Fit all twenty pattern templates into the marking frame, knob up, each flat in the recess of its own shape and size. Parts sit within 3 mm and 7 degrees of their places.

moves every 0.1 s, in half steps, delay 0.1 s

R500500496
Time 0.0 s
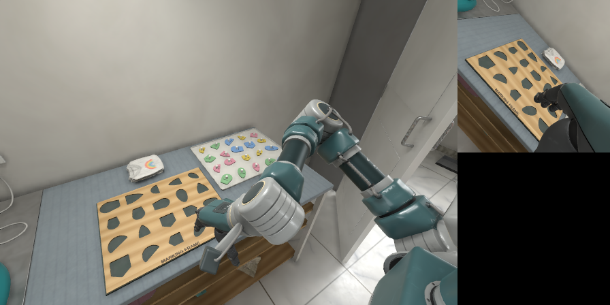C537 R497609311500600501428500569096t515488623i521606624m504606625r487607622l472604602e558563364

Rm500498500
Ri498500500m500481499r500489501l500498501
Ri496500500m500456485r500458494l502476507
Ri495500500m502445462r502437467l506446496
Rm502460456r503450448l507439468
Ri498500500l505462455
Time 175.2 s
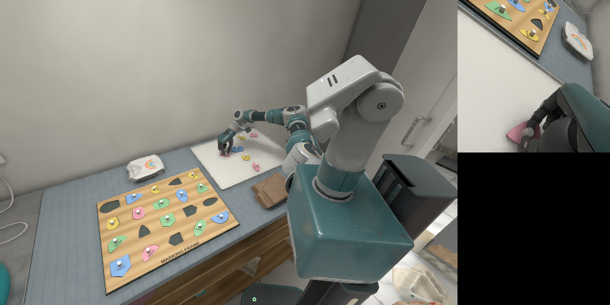C537 R498676487500600500411499454003t515533625i516557626m506544574r490540566l478539560e575602448

Rt501508498i501493497m500500497r500500497l501500497
R502494496t500509497i501492497m500500497
R502472496500502500500m500500497r500500497l501500497
R497452492500510500500t500508498m500500497r500500497l501500497
R482448478502530498500m500500497
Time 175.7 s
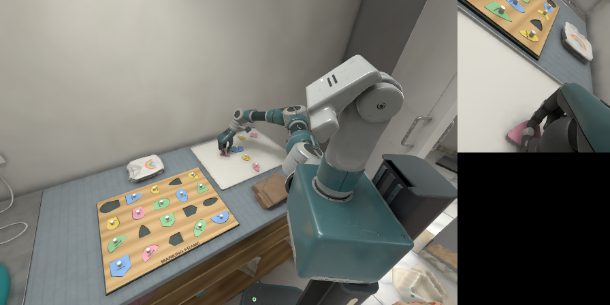C537 R498672486500600500410499456002t515534624i516557625m506544570r490540562l479539556e577602447

R462456459502550498500m500500497r500500497l500500498
R444468443502562500500e533500491
R436478436502564502500t501508498m500500497r500501498l500501498
R434486434502562502500
R436490436500558502500
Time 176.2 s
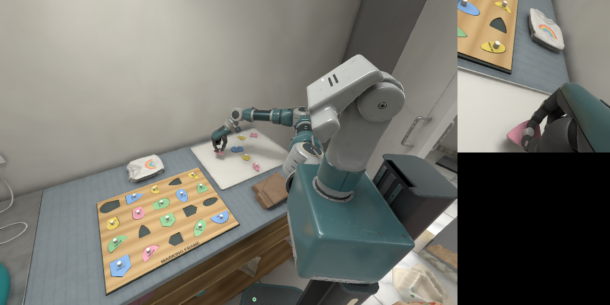C537 R487665475501600501400501499002t515534624i516557625m507544566r490540559l479540553e584600446

R436490438500556502500m500500498r500501499l500501499
R438488440500556502500
R438488440502558502500
R434494436502562502500r499501499
R427498429502568502500
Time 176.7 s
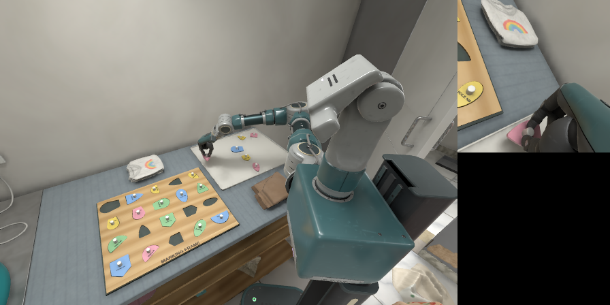C537 R469662457501600500414500551002t515534624i516557625m507544564r490542558l479541552e571597449

R425504425502570502500
R423506425502570502500
R425510425500570502500
R424510423500570502500e342496469
R431510424500568502500e349496454
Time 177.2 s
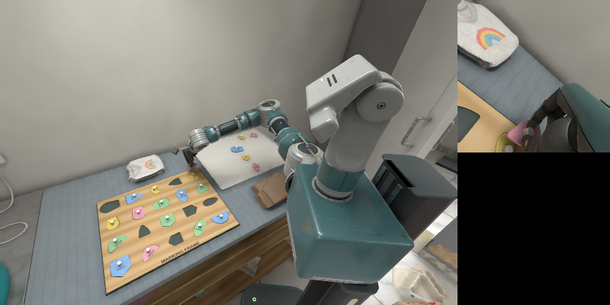C537 R449665439501600500459501591002t515534624i516557625m507544564r490542557l478541552e535597447

R433510430502564502500
R449514445502552502500
R466516459500536500500
R484512479500520500500
hold
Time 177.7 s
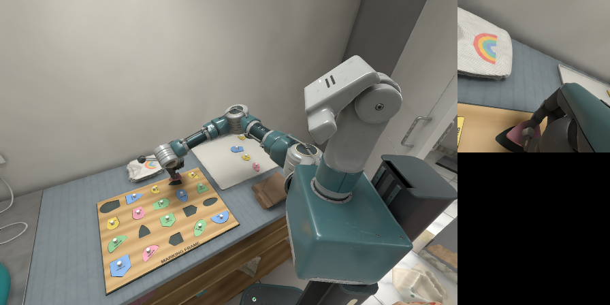C537 R437668427501600500496500600002t515534624i516557625m507544564r490542557l478541552e511599435

hold
hold
R502498496
hold
R502500498502502498500
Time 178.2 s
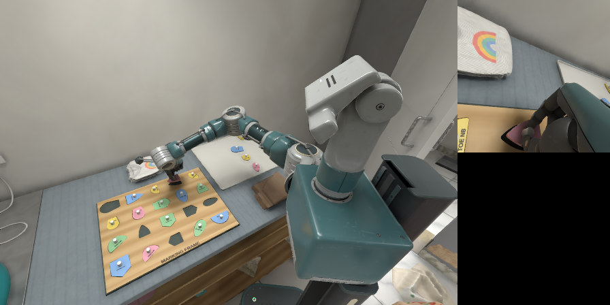C537 R437669427500600500498500600002t515534624i516557625m507544564r490542557l478541552e510599435

R502508498505502489500
R500516498508504483500
R500520496508504483500
R500518496507502487500
R502512498
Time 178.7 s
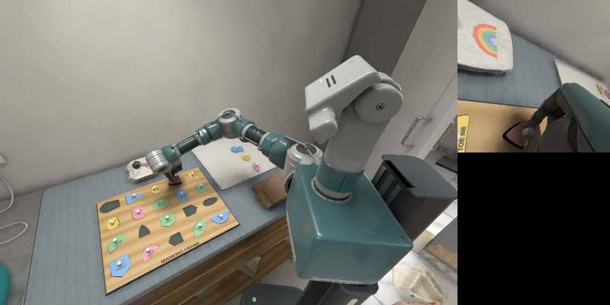C537 R437673427512599506500494600002t515534624i516557625m507544564r490542557l478541552e504601431

R500508498
R498504496
R498502496497500506500
R504506500490500519500
R510508503486500525500
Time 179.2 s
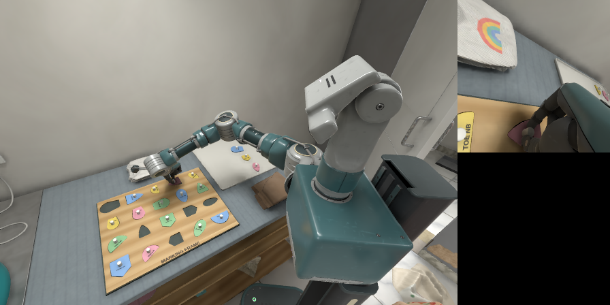C537 R437675427507600503500497600001t515534624i516558626m507544564r490542557l478541552e506602432

R508506501490500517500t502507498e528494521
Re507492505
hold
R502498498
hold
